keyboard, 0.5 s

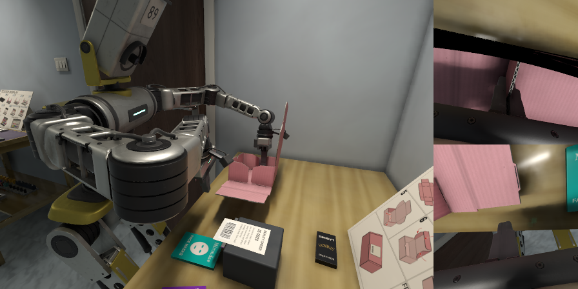R -34 343 566, 9 97 24, -34 26 -91, 0. L 202 406 848, -4 97 -26, -35 -25 -90, 2. Base. Camera 436, 0 34 94, 100 1 0

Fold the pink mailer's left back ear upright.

R> d37 f6 s74 i6 l2 L> x2
